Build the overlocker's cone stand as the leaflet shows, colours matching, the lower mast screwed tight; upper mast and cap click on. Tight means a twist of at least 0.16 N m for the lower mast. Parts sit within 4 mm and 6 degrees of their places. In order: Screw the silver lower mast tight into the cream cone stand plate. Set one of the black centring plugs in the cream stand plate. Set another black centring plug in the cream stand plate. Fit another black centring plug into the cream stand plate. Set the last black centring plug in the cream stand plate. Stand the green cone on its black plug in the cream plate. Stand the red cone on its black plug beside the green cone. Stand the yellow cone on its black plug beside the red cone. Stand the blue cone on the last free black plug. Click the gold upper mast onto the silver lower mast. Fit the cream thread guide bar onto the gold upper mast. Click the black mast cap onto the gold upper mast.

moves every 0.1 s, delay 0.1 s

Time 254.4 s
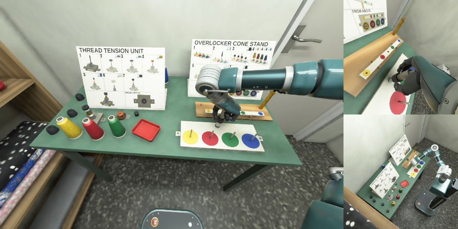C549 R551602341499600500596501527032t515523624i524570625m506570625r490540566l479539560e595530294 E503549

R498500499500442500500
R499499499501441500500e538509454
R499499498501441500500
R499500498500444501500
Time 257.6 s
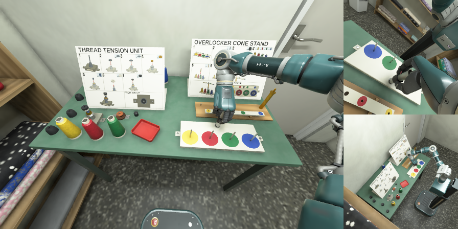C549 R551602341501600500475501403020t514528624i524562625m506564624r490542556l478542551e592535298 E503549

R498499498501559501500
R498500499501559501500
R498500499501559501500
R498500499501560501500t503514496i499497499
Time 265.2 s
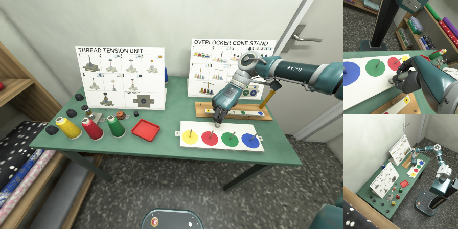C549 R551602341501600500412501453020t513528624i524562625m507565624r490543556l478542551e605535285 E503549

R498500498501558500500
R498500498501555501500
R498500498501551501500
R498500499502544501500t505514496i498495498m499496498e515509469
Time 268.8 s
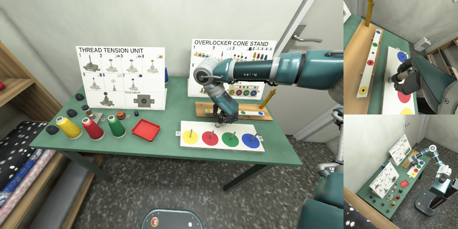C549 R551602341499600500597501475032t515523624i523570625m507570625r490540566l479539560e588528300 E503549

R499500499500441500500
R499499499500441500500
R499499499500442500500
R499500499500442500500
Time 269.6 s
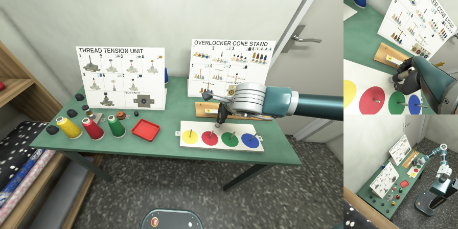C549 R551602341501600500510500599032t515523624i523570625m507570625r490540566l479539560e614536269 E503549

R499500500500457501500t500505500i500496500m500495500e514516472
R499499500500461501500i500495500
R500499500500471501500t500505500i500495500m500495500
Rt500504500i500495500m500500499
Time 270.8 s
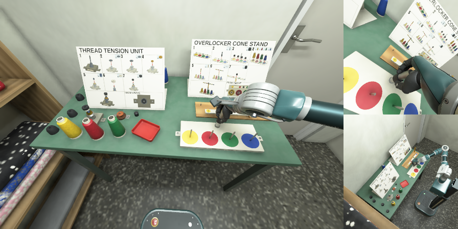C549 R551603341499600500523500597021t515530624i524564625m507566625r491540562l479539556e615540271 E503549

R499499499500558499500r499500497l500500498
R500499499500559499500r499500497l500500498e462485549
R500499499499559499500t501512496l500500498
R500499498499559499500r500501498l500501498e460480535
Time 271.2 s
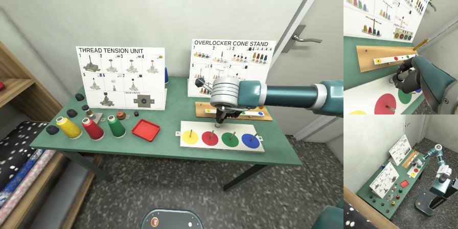C549 R551603341499600501589500546020t516530624i524564625m506565625r490540558l479540553e600535292 E503549

R500499498500559500500t499511497m500494498e462478527
R500498498500559499500t499513497m500494498l500501499e469486521
R500499498499559500500r500501499l500501499e476493516
R499499497499558500500e483497511
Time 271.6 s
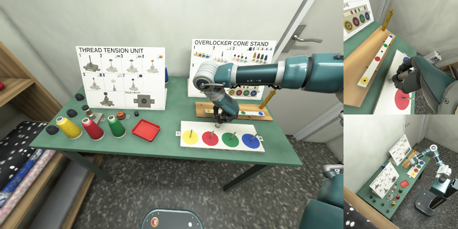C549 R551603341500600501592501460020t516529624i524564625m506565625r490541557l478541552e586528301 E503549

R499499497500558500500t499514496r500501499
R499499497500559500500
R499499497500559500500e508509498
R499500497500558500500r499502499
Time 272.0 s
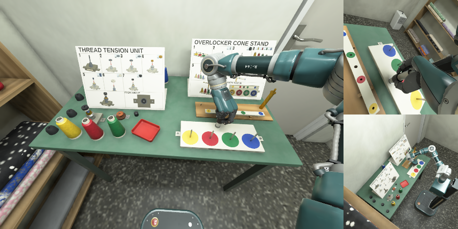C549 R551602341501600501528501404020t515528624i524563625m506564625r490542556l478541551e586530302 E503549

R499499497500558501500
R499499498500559501500
R498500498501559501500
R498500498501559501500i499496499
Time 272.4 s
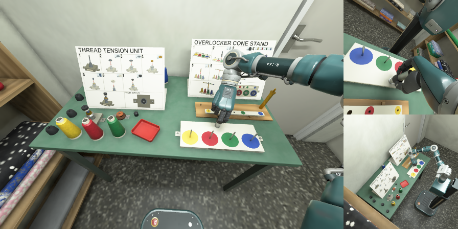C549 R551603341501600500445501417020t514528624i524562625m506564625r490543556l478542551e596533294 E503549

R498500498501559501500
R498500498501559500500e535508457
R498500498501558500500e534514454
R498500499501555501500
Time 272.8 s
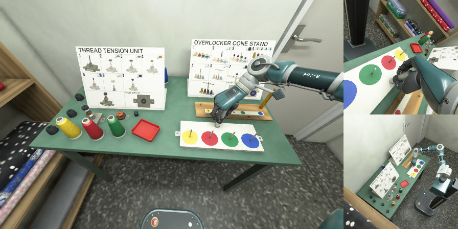C549 R551603341501600499401501488020t512528624i523562625m506564625r489543556l478542551e610536277 E503549

R499500499502552501500t504515496
R498499499502546500500e515503467
R498499499502539500500t504512497i499496499e512509474
R498499499502526501500t501505499i500498499m500497499
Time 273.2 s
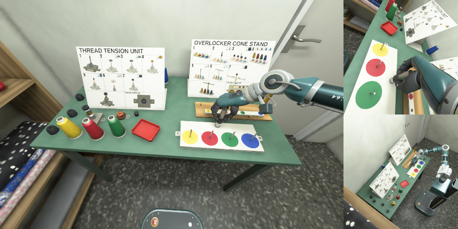C549 R551603341500600499416501554020t513529624i524563625m506565625r489543556l478542551e617538264 E503549

R498499499502514500500t499500500i500500499m500501500e505509491
Rt499499500i500501500
R499500499501501500500t500498500i500502500m500502500
Rt500498500i500503501m500502500
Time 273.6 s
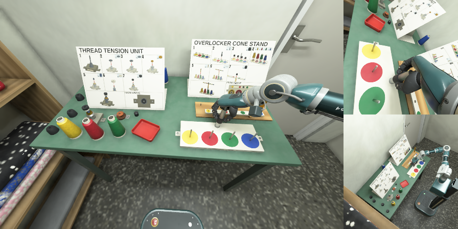C549 R551603341500600500423500564024t512527624i524564625m506567625r489543556l478542551e618540262 E503549

R499499499500500500500t500496500i500504500m500504500
Rt501497500i500504500m500502500
Rt502498500i500503500m500502500r500499502l501498503
Rr500498506l501498506
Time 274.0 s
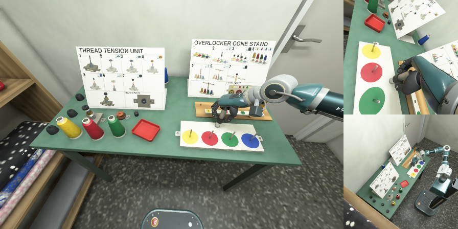C549 R551603341500600500424500564031t513523624i524569625m506570625r490543556l478541551e618540262 E503549

R499500499500498500500t502500500i500501500r500498504l500499504
R499500499500496500500i500501500r500498506l500500502
R499500499500493500500r500499505l500500502
R499499499500491500500
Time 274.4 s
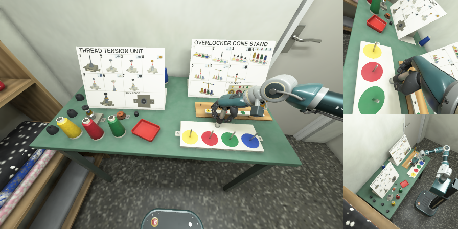C549 R551603341500600500420500560032t514523624i524570625m506570625r490540563l478540556e618541263 E503549

R499499500501482500500
R499500499500471500500r500500501l501500502
R499500499500459499500
R499499500500450500500
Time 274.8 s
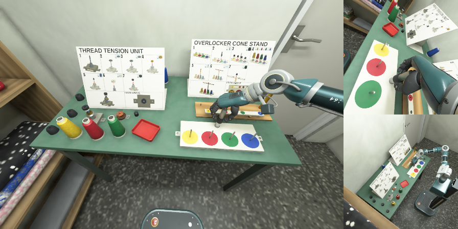C549 R551603341500600500403500523032t515523624i524570625m506570625r490540566l479539559e616542269 E503549

R499499500500444500500
R499499499500442500500e473497544
R499499499500441500500
R499499499500441500500
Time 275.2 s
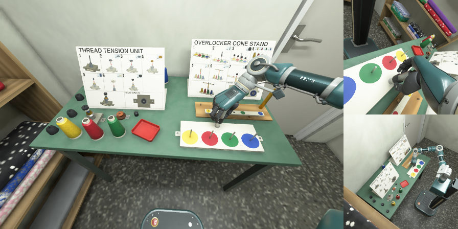C549 R551602341499600501419500442032t515523624i524570625m506570625r490540566l479539559e605541287 E503549

R500500499500441499500
R500500499500441498500
R499499500500441498500e469489525
R499499500500441499500e470477519
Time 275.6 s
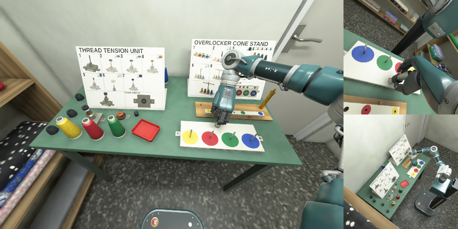C549 R551603341499600501493500400032t515523624i524570625m506570625r490540566l479539559e592540300 E503549

R500498499501441499500e475473512
R501499499501441499500
R501499500501441499500e489479500
R500499500501441499500e494476495
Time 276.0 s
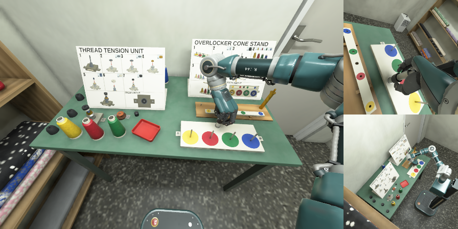C549 R551603341499600501572501431032t515523624i524570625m506570625r490540566l479539559e585530302 E503549

R499499499501441499500
R499500499500441499500e513489486
R500500499500441499500
R499499499500441500500e530501474
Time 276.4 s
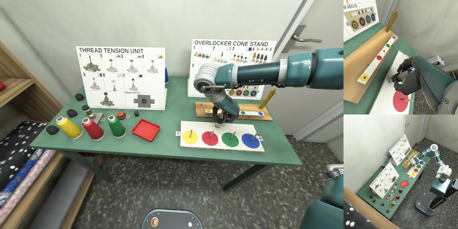C549 R551603341500600500599500512032t515523624i524570625m506570625r490540566l479539559e590524296 E503549

R499499499500442500500
R498500499500442500500e543517461
R498500499501441501500
R499500499501442501500
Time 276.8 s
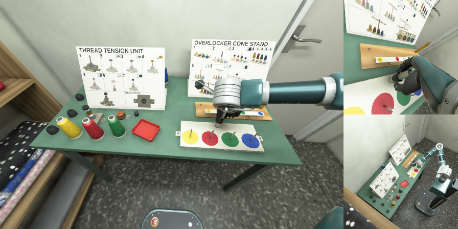C549 R551603341500600500554500584032t515523624i524570625m506570625r490540566l479539559e607530281 E503549

R499499498501446500500
R499499499500452501500
R499499500500456501500t500503500i500498500m500498500
R500500500500460501500t500505500i500496500m500495500e512518477
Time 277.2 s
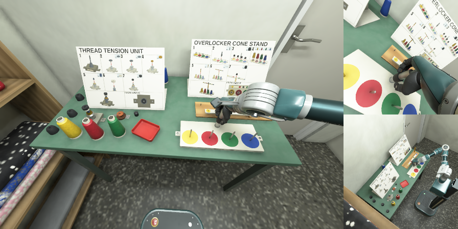C549 R551603341501600500482500598031t515524624i524570625m506570625r490540566l479539559e617538264 E503549

R500500500500466501500i500496500
R500499500501482502500t500505500i500496500m501500500
R499499499501498501500t500504500i500496500m500501500
R499499499500506501500t500499500i500496500m500502500
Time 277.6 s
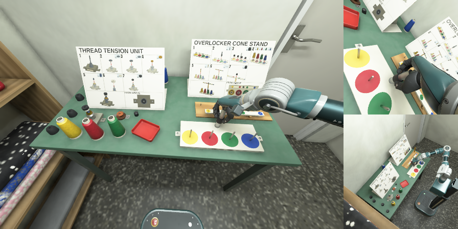C549 R551603341500600501455499589023t515528625i524565625m507568625r490540566l479539559e619542261 E503549

R499499500500509500500t501503499i500499500m500497499
R499500499500517500500t502513496i499496498m500493498r500500498l500500499
R499500499500527500500t502518495i499494498m500492498r500500497l500500497
R499499499500539500500t502514496m499494498e493498519
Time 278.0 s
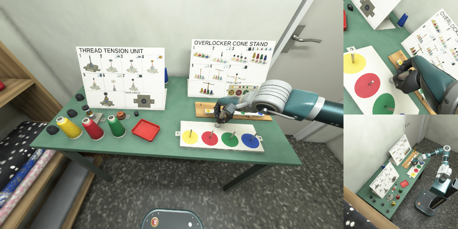C549 R551603341500600500479499598020t515530624i524565625m507567625r490540564l478540558e618541263 E503549

R499499500500548500500t502514496i499493498m499493497r500500497
R499499500500551500500t502516495i498491497m499491497r500500497l501501498
R499499500500552499500t502518494i498490497m500491497l501501498
R500499499500552499500t502520493i498489497m500490497r500500497l501501498e469486545
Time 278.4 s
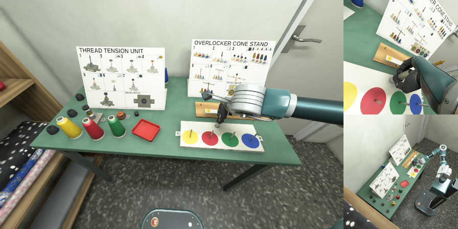C549 R551603341499600501549500587020t515531624i524564625m506566625r490540561l479540555e610537279 E503549

R500499499500552499500l500500498e465484542
R500499499499553499500m500490496r500501497l500500498
R500499498499552500500l500500498e468489530
R501499498500552500500e469486524
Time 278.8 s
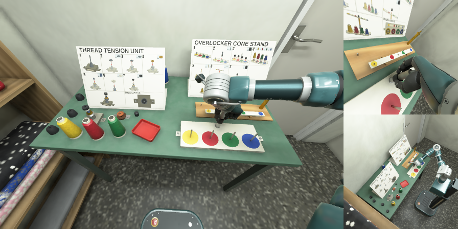C549 R551603341499600501596501527019t516531624i524564625m506566625r490541558l478541552e596532294 E503549

R500499498500551499500e472488520
R500499498499543499500t500521493m500492497r500501499l500501499e477489514
R500499497499533500500
R500499497500519500500
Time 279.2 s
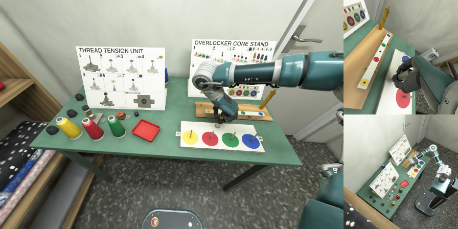C549 R551603341500600501593500464019t516530624i524564625m507565625r490542557l478541551e586528301 E503549

Rr500501499
hold
hold
R500499497500497500500t500511497i499495499m500496499
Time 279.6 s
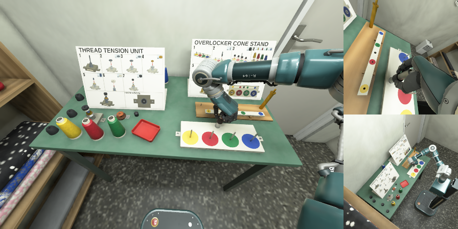C549 R551603341500600501591500459019t516530624i524564625m507565625r490542556l478542551e586528301 E503549

R500499497500495500500t499500500i500499500m500499500
R500499497499492501500t500499500i500501500m500501500
R500499498500489501500t499499500i500502500m500502500e501496497
R499500499500481500500t499499500i500502500m500503500
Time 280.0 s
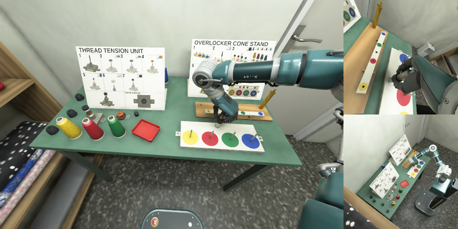C549 R551603341500600500595500468024t517526625i525565625m507566625r490542556l478542551e586527300 E503549

R499500499500471500500t499499500i500503500m500504500
R500500499500461500500t499497500i500503500
R500500499500453501500t499497499m500501500
R498500499500449501500i500502500r500499502l500499501e526499475
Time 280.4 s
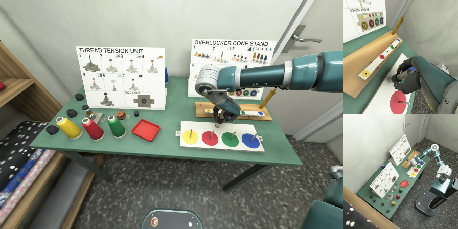C549 R551603341500600500597500523030t516524625i525569626m507570625r490542556l478542551e592525295 E503549

R498499499501449500500m500501500r500499504l500499504
R498499499501449500500i499501500r500497505l500499503e538515464
R499500499500449501500r500499506l501499505
R499500499500448501500e539530454
